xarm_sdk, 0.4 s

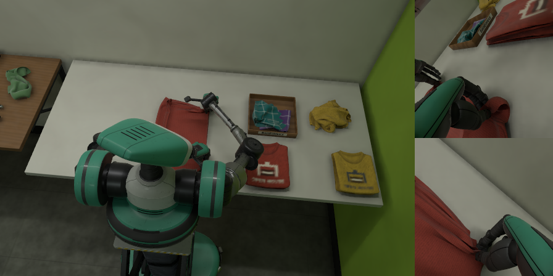R 665 -130 817, 1 1 -100, 100 0 1, 0, tips 14 34 125, 21 48 125, 8 48 125, -12 47 121, -28 49 109. L 354 -140 817, 2 -1 -100, -79 61 -2, 1, tips 15 -43 124, 23 -60 125, 5 -59 125, -13 -54 122, -28 -56 109. Base. Camera -514 -212 2262, 57 3 -82, 9 -100 2
right.set_servo_cartesian([664.9, -130.0, 816.9, 179.7, -0.6, 90.2])
right.set_gripper_position(0)
right.move_thumb(13.9, 34.2, 125.2)
right.move_index(21.1, 48.2, 125.0)
right.move_middle(7.9, 48.5, 124.6)
right.move_ring(-12.1, 47.1, 121.4)
right.move_little(-27.8, 49.1, 109.1)
left.set_servo_cartesian([354.2, -140.3, 816.8, -178.7, 0.1, -127.9])
left.set_gripper_position(13)
left.move_thumb(15.4, -42.7, 123.8)
left.move_index(22.5, -59.6, 124.8)
left.move_middle(4.9, -58.8, 125.2)
left.move_ring(-12.7, -53.7, 122.1)
left.move_little(-27.8, -55.6, 109.1)
base.move(0.0, 0.0, 0.0)

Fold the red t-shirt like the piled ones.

right.set_servo_cartesian([666.5, -130.9, 822.7, 180.0, 4.5, 89.8])
right.move_thumb(20.9, 78.0, 102.1)
right.move_index(18.5, 26.1, 112.9)
right.move_middle(5.3, 39.0, 119.3)
right.move_ring(-12.1, 47.0, 121.4)
right.move_little(-27.7, 49.0, 109.1)
left.set_servo_cartesian([353.8, -140.2, 822.7, -175.9, -4.1, -127.9])
left.set_gripper_position(0)
left.move_thumb(20.7, -79.3, 101.3)
left.move_index(20.1, -39.7, 116.1)
left.move_middle(5.0, -46.0, 119.5)
left.move_ring(-12.6, -53.3, 122.0)
left.move_little(-27.8, -55.7, 109.1)
